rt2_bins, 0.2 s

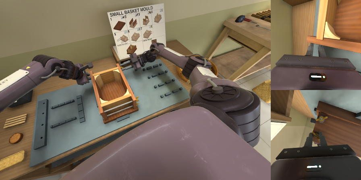R 608 -277 128, 34 90 -26, -89 22 -39, 22. L 652 -48 131, 43 -35 -83, -85 16 -50, 16. Base. Head -35 56. Camera 115 -43 638, 46 -32 -83, -57 -82 0

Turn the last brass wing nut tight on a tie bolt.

0 128 127 129 114 91 142 148 128 128 128 128 128 128 255 128 128 128 128 128
